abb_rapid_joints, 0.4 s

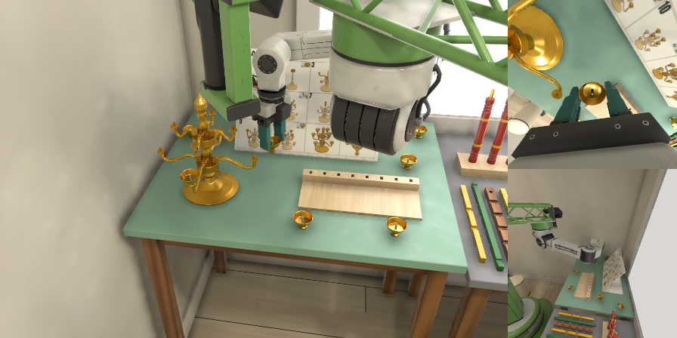R joints 62 88 -100 106 -95 80 25, 752 -60 130, 1 0 -100, 34 -94 0, 46. Torso joints 412. Base. Camera -120 425 765, 73 -36 -59, -47 -88 -4
MoveAbsJ [61.5,87.9,-100.4,105.7,-95.1,80.0,24.7], vmax, fine, tool0;
g_MoveTo 45.7;
Set_torso [411.6];
Set_base [0.0,0.0,0.0];

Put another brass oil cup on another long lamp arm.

MoveAbsJ [58.9,90.9,-96.3,115.7,-92.3,81.7,36.9], vmax, fine, tool0;
g_MoveTo 35.8;
